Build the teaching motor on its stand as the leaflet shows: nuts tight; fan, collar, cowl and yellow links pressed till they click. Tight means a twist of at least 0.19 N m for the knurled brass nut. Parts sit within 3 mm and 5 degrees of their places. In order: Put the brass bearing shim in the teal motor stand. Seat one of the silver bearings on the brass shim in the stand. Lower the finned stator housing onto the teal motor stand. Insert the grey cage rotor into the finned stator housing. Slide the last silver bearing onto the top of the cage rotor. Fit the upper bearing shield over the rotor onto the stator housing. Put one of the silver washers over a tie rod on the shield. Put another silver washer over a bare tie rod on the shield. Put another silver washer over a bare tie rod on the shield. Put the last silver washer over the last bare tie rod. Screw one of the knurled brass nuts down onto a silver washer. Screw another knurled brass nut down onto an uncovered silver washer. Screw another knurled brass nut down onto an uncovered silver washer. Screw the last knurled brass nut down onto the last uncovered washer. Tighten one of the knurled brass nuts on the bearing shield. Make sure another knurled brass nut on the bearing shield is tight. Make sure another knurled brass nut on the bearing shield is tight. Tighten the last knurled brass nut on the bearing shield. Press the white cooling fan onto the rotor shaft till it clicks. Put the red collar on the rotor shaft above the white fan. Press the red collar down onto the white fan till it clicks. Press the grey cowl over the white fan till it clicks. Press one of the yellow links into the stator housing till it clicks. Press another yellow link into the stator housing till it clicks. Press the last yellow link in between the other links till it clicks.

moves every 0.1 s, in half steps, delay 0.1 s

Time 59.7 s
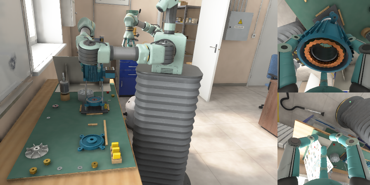C521 R483565659500600500511500401034t500475646i522512647m478512646e543528692 L439575531514599503403515480104t500564647i551473648m449471647e451540466

hold
hold
L504488498502498494500
L506500499500498493500
L506512499
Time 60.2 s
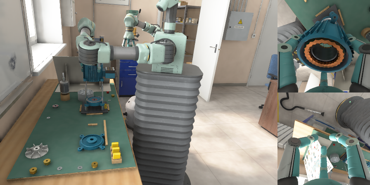C521 R484566659500600500511500401034t500475646i522512647m478512646e543528692 L439576531514599503403515480104t500564647i551473648m449471647e451540466

L504518498
L504510498
hold
hold
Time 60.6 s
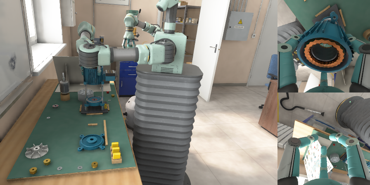C521 R484566659500600500511500401034t500475646i522512647m478512646e543528692 L439581532515599503404516479104t500564647i551473648m449472648e451544466

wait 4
L506480499
hold
hold
hold
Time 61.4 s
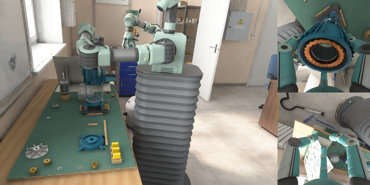C521 R484566659500600500511500401034t500475646i522512647m478512646e543528692 L439582532515599503404516479104t500564647i551473648m449472647e451544466

hold
L503484495
L503488495
L502494494
L502496497
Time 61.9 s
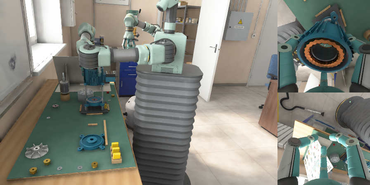C521 R484566659500600500511500401034t500475646i522512647m478512646e543528692 L440582531515599503404516479104t500564647i551473648m449471647e451545466

L502498497
L504498498
L504494498
hold
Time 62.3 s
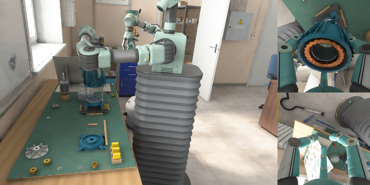C521 R484566659500600500511500401034t500475646i522512647m478512646e543528692 L439585531515599503404516479104t500564647i551473648m449472647e451547465

hold
hold
L502488497
L502498497
L502514497
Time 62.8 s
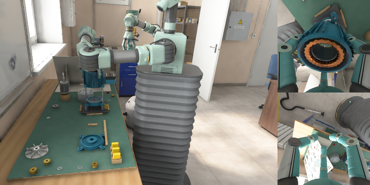C521 R484566659500600500511500401034t500475646i522512647m478512646e543528692 L439586531515599503404516479104t500564647i551473648m449472647e451547465

L504528498
L504538498
L504542498
L504546498
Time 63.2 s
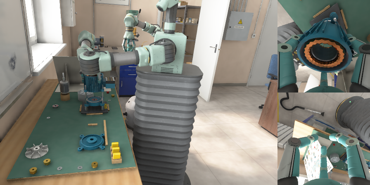C521 R484566659500600500511500401034t500475646i522512647m478512646e543528692 L439594531516599503404516479104t500564647i551473648m449472647e452551465

L504546498
L504540498
L502532497
L502514497e506528502
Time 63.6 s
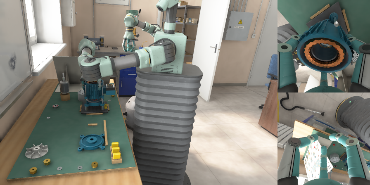C521 R484566659500600500511500401034t500475646i522512647m478512646e543528692 L439605531516599503404516479104t500564647i551473648m449472647e453560464

Le503518502
Le501508503
Le497494501
Le497492501
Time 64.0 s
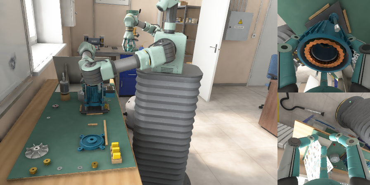C521 R484566659500600500511500401034t500475646i522512647m478512646e543528692 L439607531515599503404516479104t500564647i551473648m449472647e454563465

Le497492501
Le497492501
Le497492501
L504484498e498494499
L504490498e499498502
L504494498e500500500
L502496497e500500500
L502494497e500500500
L502494497e500500500
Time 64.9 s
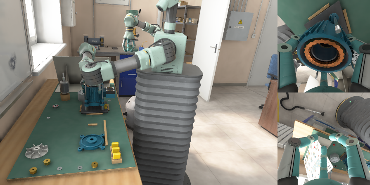C521 R484566659500600500511500401034t500475646i522512647m478512646e543528692 L439609531515599503403516479104t500564647i551473648m449472647e454564465

L504494498e500500500
L502498497e500500500
L502502497e500502500
L502504497502500494500e502508501
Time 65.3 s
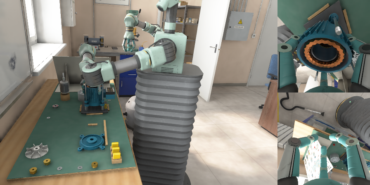C521 R484566660500600500511500401034t500475646i522512647m478512646e543528692 L439610531515599503403515479104t500564647i551473648m449471647e455565465

L501482498e499500502
Le499500502
hold
hold
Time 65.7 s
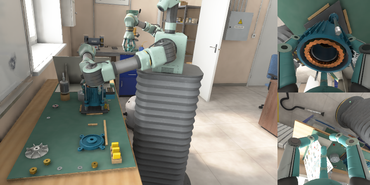C521 R484566660500600500511500401034t500475646i522512647m478512646e543528692 L439610531515599503404516479104t500564647i551473648m449471647e455566465

hold
hold
L502482497
hold
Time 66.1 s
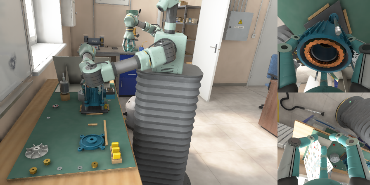C521 R484566660500600500511500401034t500475646i522512647m478512646e543528692 L439610531515599503403516479104t500564647i551473648m449471647e455566465

hold
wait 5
L504496498500500500500t500468499i459521490m541523490
Lt500487501i482509499m518510499
Lt500501500i501500500m499500500
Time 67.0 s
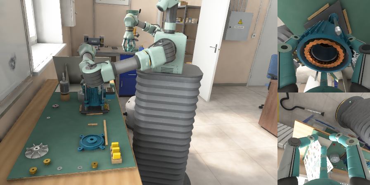C521 R484566659500600500511500401034t500475646i522512647m478512646e543528692 L439610531514599503403514479104t500564647i551473648m449471647e455566465

Lt500501500i502499500m498499500
Lt500502500i502498500m498498500
Lt500503499i503498500m497498500
Lt500505500i506495500m494496500
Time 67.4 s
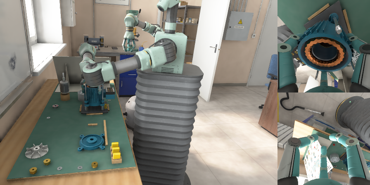C521 R484566660500600500511500401034t500475646i522512647m478512646e543528692 L440609531515599503403515479111t500567647i554472648m446470647e455565465

Lt500503499i505495499m496497499
Lt500499500
hold
hold
L502486497m500499500
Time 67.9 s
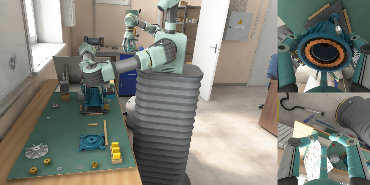C521 R484566660500600500511500401034t500475646i522512647m478512646e543528692 L440609531515599503403516479120t500569646i559467647m442467647e455565465

L502468497t500499500e491468499
L501444498e488450497
L501430498
L504424498499500504500
